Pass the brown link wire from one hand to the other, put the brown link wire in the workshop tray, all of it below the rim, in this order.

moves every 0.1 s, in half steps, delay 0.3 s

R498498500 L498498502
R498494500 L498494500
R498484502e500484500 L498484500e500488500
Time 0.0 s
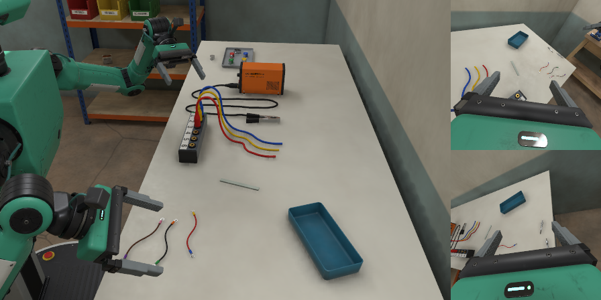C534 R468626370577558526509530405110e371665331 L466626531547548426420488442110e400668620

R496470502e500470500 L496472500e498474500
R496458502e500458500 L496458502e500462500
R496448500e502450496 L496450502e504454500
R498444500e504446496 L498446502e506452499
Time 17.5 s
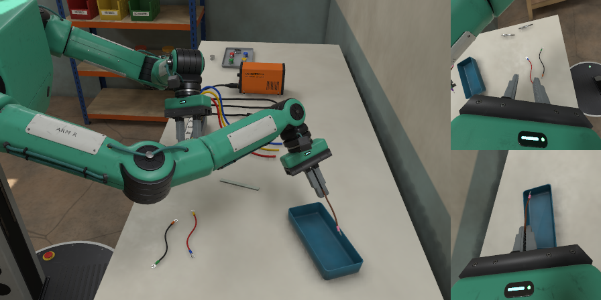C534 R556661436544580459411530465002e457616404 L473638455503579439410529532033e436635565

R500538486e498506504
R501552490e497518512
R499562494
R498562498
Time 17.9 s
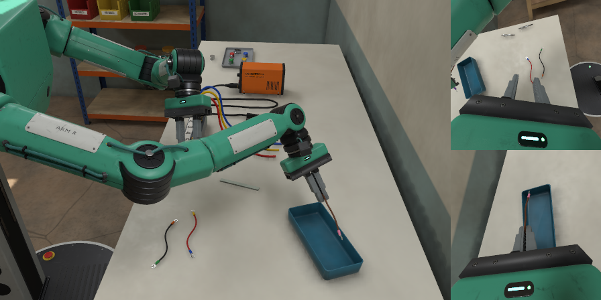C534 R557664434544580459411530465002e457615403 L473638455503579438410529532033e436635565

R496556500e498518520
R496546502e500506520
R498536502e498506520
R496528502e501510522
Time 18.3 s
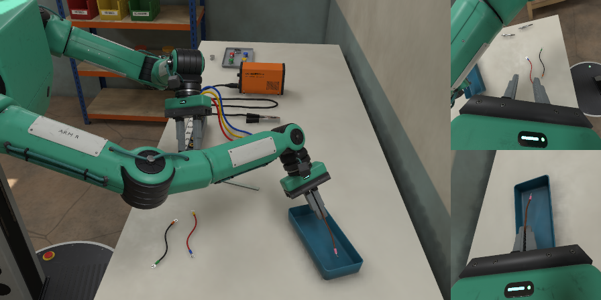C534 R557678433543580459411530465002e455620405 L473638455503579439410529532033e436635565

R496520502
R496510502
R496504502
hold
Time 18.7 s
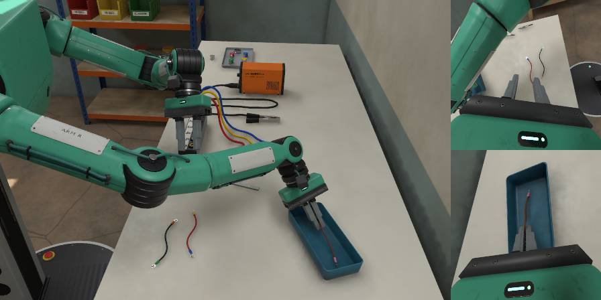C534 R557686433543580459411530465002e455622408 L473638455503579439410529532033e436635565

hold
hold
R498496500500500500515
R498494500
R498484500
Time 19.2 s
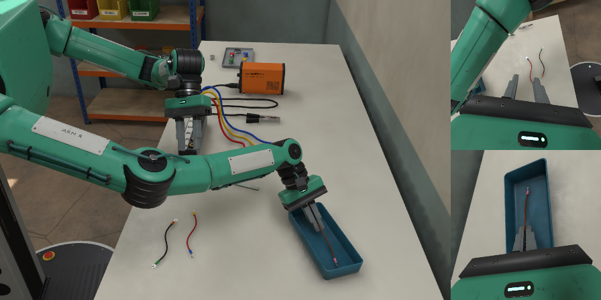C534 R557688433544580459411530465002e455623408 L473638455503579439410529532033e436635565

R496470500
R494452503
R493438505500500500507
R487426510
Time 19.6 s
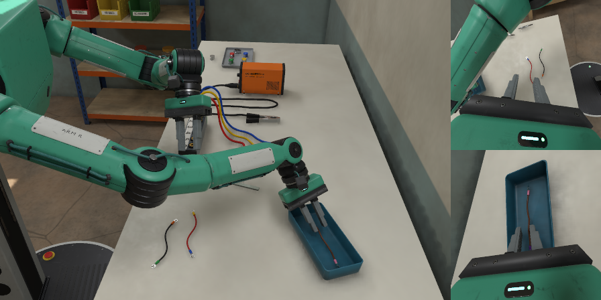C534 R557686433544580459411530465017e455622408 L473638455503579438410529532033e436635565

R480418516500500500512
R474416521
R469420528500500500513
R471438526
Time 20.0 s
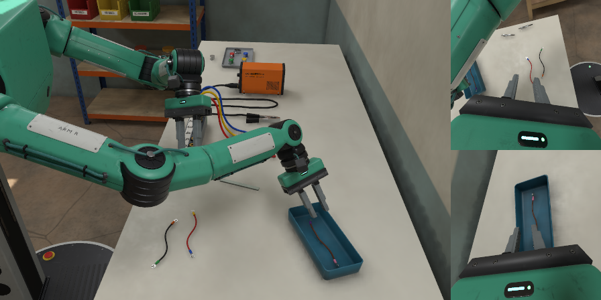C534 R555672434544580459411531465034e456617404 L473638455503579438410529532033e436635565

R476458521
R485480512
hold
hold
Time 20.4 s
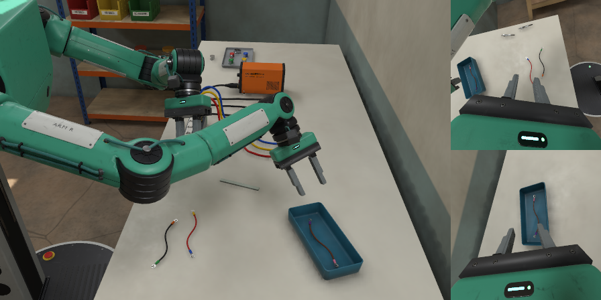C534 R550658440544580459412531465049e457611400 L473638455503579438410529532033e436635565

R498498502
hold
hold
hold
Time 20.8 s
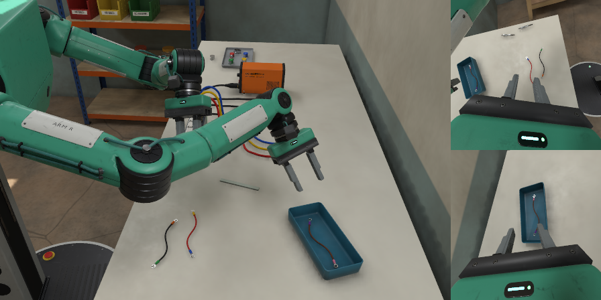C534 R549656440544580459411530465049e457611399 L473638455503579439410529532033e436635565

hold
hold
hold
hold
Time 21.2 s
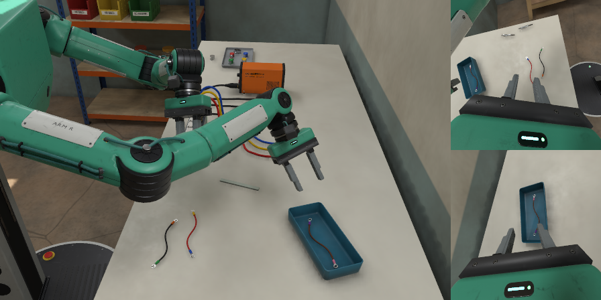C534 R549656441544580459411530465049e457611399 L473638455503579439410529532033e436635565

hold
hold
hold
hold
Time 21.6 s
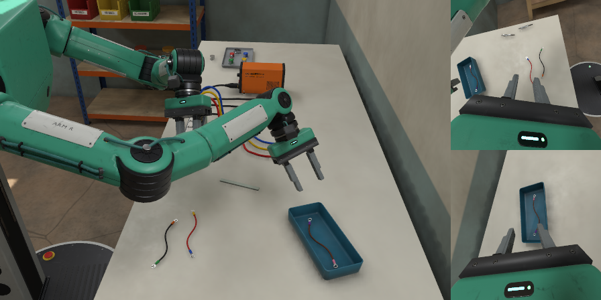C534 R549656441544580459411530465049e457611400 L473638455503579439410529532033e436635565

hold
hold
hold
hold
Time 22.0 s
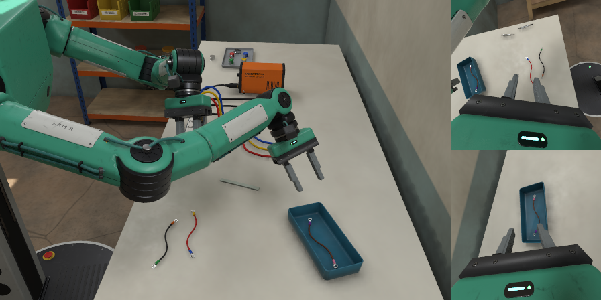C534 R549656441544580459411530465049e457611400 L473638455503579439410529532033e436635565

hold
hold
hold
hold
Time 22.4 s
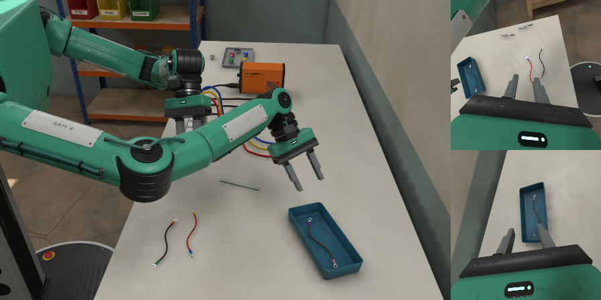C534 R549656441544580459411530465049e457611400 L473638455503579439410529532033e436635565

done
